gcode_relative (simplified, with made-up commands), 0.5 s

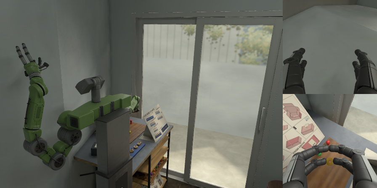R 332 -914 212, 44 -51 -74, -74 -67 1, 0, tips 18 -9 130, 18 4 130, -18 15 130, -18 -17 130. L 262 284 951, 66 -31 68, 26 -76 -60, 126, tips 18 74 147, 18 -74 147, -18 -74 147, -18 74 147. Base. Camera -952 1047 1099, 50 -82 -28, -85 -52 2

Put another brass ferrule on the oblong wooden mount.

T1 G91 G1 X5.7 Y77.1 Z-29.1 A4.6 B4.5 C33.0 S0.0
T2 G91 G1 X-0.1 Y-0.6 Z0.1
